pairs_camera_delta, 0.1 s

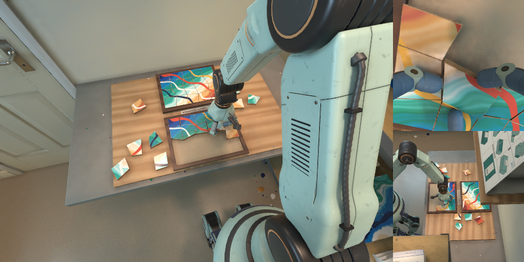R 88 -23 753, -1 49 87, -100 3 -3, 44, tips 0 -27 133, 29 13 135, -29 12 135. Base. Camera 685, 0 -49 -87

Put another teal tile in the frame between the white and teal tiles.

position x=-1 y=+0 z=+3 rotation rx=+0.0 ry=-0.6 rz=-1.0 grip=-15 thumb thumb_x=+0 thumb_y=+0 thumb_z=+0 index index_x=-9 index_y=-2 index_z=-3 middle middle_x=+9 middle_y=-2 middle_z=-3 | base forward=+0 left=+0 turn_left=+0.0
